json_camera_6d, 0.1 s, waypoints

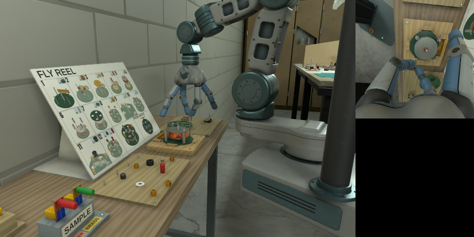R 43 -27 926, 1 97 24, -50 -21 84, 6, tips 0 -12 158, 106 0 151, 0 12 158, -107 0 150. Base. Camera 317, -1 -97 -25
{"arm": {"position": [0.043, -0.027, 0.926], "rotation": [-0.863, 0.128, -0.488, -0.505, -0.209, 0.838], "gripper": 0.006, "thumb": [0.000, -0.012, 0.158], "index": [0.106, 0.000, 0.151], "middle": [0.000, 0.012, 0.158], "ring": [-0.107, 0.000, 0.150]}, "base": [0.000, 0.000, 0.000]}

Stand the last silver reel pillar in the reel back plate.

{"arm": {"position": [0.042, -0.015, 0.930], "rotation": [-0.864, 0.129, -0.487, -0.504, -0.208, 0.838], "gripper": 0.000, "thumb": [0.000, -0.007, 0.155], "index": [0.107, 0.000, 0.151], "middle": [0.000, 0.003, 0.154], "ring": [-0.107, 0.000, 0.150]}, "base": [0.000, 0.000, 0.000]}
